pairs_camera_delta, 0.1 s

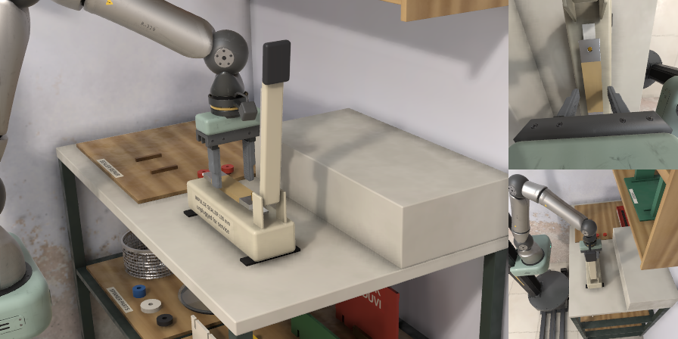R -38 13 1500, 4 93 36, -88 21 -44, 53. Base. Camera 645, -4 -93 -36

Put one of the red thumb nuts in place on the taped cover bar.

position x=-3 y=-21 z=+6 rotation rx=-0.8 ry=-2.6 rz=-3.0
